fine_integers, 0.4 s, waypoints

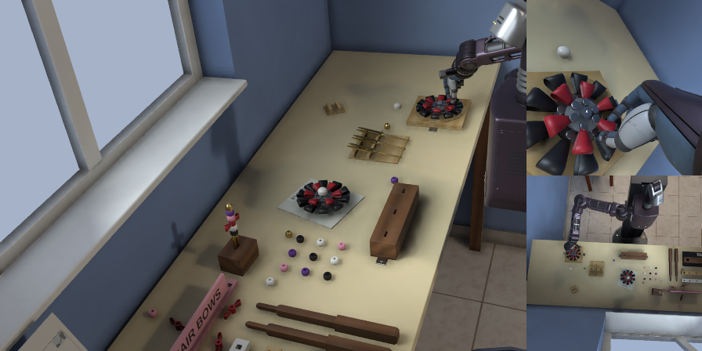R 307 -596 50, 0 0 -100, 55 -83 0, 8, tips 13 24 105, 13 51 105, 5 37 59, -8 34 53, -18 33 48. Base. Camera -8 1183 1021, 40 -73 -55, -91 -40 -13
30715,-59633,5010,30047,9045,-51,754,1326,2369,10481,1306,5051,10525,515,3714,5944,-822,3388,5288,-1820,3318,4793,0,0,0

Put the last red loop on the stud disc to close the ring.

30732,-59628,4514,30045,9043,-47,0,1370,2713,10421,1339,4731,10432,507,3688,5993,-827,3394,5348,-1802,3318,4785,2,1,0
